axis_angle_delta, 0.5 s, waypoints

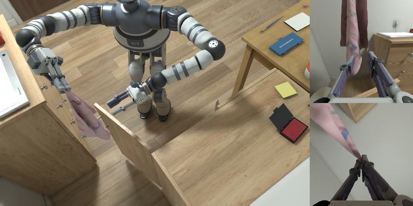R 625 -61 1233, 62 73 -28, -45 62 64, 1. L 527 24 966, 64 -76 -14, -77 -64 0, 36. Camera 1015 395 1866, -50 -19 -84, -20 97 -10

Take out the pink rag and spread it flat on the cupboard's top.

right rotation: 0.55 -0.15 0.82 0.1; gripper: 0.1
left position: 0.0 0.0 0.0; rotation: 0.53 0.09 0.85 0.1
